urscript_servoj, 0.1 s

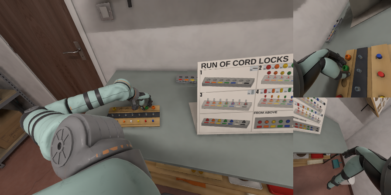R joints 107 83 -68 132 -128 100 -134, 428 -186 278, 0 0 -100, 100 0 0, 81, tips 13 -10 103, 18 89 104, 3 90 105. L joints -47 55 39 130 73 -61 38, 260 507 25, 0 0 -100, -97 -26 0, 21, tips 13 -23 105, 20 -56 106, 6 -55 105. Torso joints 226. Base. Head 62 39. Camera 106 77 515, 26 68 -68, 88 -46 -13
servoj([1.8656, 1.4417, -1.1860, 2.3112, -2.2342, 1.7498, -2.3463]) # right
rq_move(0) # right
set_thumb([0.013, -0.010, 0.103]) # right
set_index([0.018, 0.089, 0.104]) # right
set_middle([0.003, 0.090, 0.105]) # right
servoj([-0.8223, 0.9594, 0.6770, 2.2620, 1.2655, -1.0601, 0.6658]) # left
rq_move(190) # left
set_thumb([0.013, -0.023, 0.105]) # left
set_index([0.020, -0.056, 0.106]) # left
set_middle([0.006, -0.055, 0.105]) # left
set_torso([0.226])
set_base([0.000, 0.000, 0.0000])
set_head([1.0906, 0.6875])

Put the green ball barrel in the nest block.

servoj([-0.8220, 0.9616, 0.6770, 2.2621, 1.2664, -1.0627, 0.6694]) # left
rq_move(195) # left
set_thumb([0.013, -0.024, 0.105]) # left
set_index([0.020, -0.054, 0.106]) # left
set_middle([0.006, -0.054, 0.105]) # left
set_head([1.0890, 0.6871])
